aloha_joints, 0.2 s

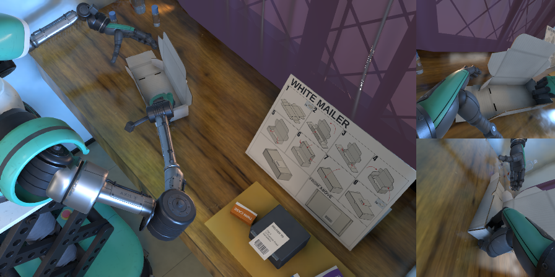R joints 53 53 -68 115 50 -46 -10, 479 -89 16, 26 -8 -96, 40 92 3, 6, tips 15 30 124, 17 52 122, 6 50 68, -10 43 55, -22 42 50. L joints 33 33 -16 82 89 -65 3, 558 149 75, -25 -77 -59, -95 30 2, 96, tips 15 31 111, 21 -123 113, 4 -124 114, -13 -125 110, -29 -118 91. Torso joints 209. Base. Camera -26 -786 1185, 39 39 -84, 70 -71 0
[0.578, 0.567, -0.275, 1.437, 1.547, -1.138, 0.054, 1.00, 0.015, 0.031, 0.111, 0.021, -0.123, 0.113, 0.004, -0.124, 0.114, -0.013, -0.125, 0.110, -0.029, -0.118, 0.091, 0.932, 0.919, -1.181, 2.002, 0.872, -0.804, -0.179, 0.06, 0.015, 0.030, 0.124, 0.017, 0.052, 0.122, 0.006, 0.050, 0.068, -0.010, 0.043, 0.055, -0.022, 0.042, 0.050, 0.209, 0.000, 0.000, 0.000]

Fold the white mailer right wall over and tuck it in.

[0.658, 0.523, -0.308, 1.330, 1.549, -1.170, 0.000, 1.00, 0.015, 0.036, 0.106, 0.021, -0.129, 0.107, 0.004, -0.131, 0.108, -0.013, -0.131, 0.104, -0.031, -0.124, 0.084, 0.924, 0.917, -1.189, 1.980, 0.883, -0.785, -0.196, 0.00, 0.016, 0.039, 0.121, 0.017, 0.050, 0.122, 0.006, 0.048, 0.068, -0.010, 0.043, 0.056, -0.022, 0.042, 0.050, 0.209, 0.000, 0.000, 0.000]
